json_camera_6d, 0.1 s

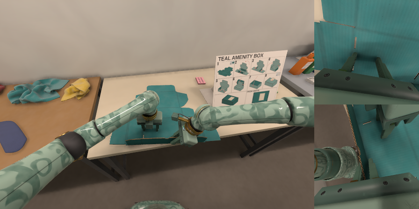R 75 164 543, -48 58 66, 2 -74 67, 14. L -34 125 609, 0 66 76, 100 1 -1, 56. Base. Head 0 49. Camera 1334, 0 -66 -75
{"right": {"position": [0.075, 0.164, 0.543], "rotation": [-0.877, -0.335, -0.343, 0.022, -0.743, 0.669], "gripper": 0.014}, "left": {"position": [-0.034, 0.125, 0.609], "rotation": [0.013, -0.755, 0.655, 1.000, 0.010, -0.009], "gripper": 0.056}, "base": [0.000, 0.000, 0.000], "head": [0.000, 0.850]}

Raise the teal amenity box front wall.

{"right": {"position": [0.074, 0.166, 0.542], "rotation": [-0.877, -0.338, -0.340, 0.028, -0.743, 0.668], "gripper": 0.000}, "left": {"position": [-0.035, 0.129, 0.611], "rotation": [0.017, -0.753, 0.658, 1.000, 0.012, -0.012], "gripper": 0.056}, "base": [0.000, 0.000, 0.000], "head": [-0.001, 0.850]}
